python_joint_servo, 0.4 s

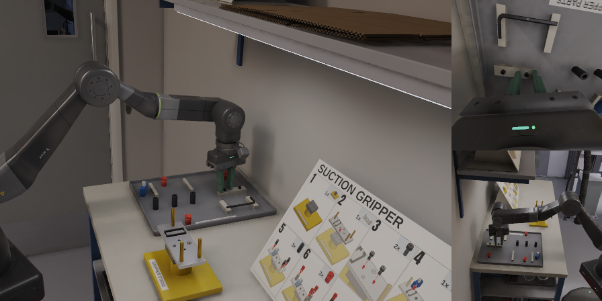R joints 19 54 43 0 82 -100, 672 -287 32, 0 0 -100, -98 17 0, 24. Torso joints 333. Base. Camera -212 -1095 644, 68 63 -38, 69 -72 6
arm.servo_j([0.340, 0.948, 0.759, -0.004, 1.428, -1.737])
arm.gripper.move(0.024)
torso.move(0.333)
base.move(0.000, 0.000, 0.000)

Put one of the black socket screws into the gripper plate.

arm.servo_j([0.340, 0.949, 0.757, -0.003, 1.430, -1.737])
arm.gripper.move(0.000)
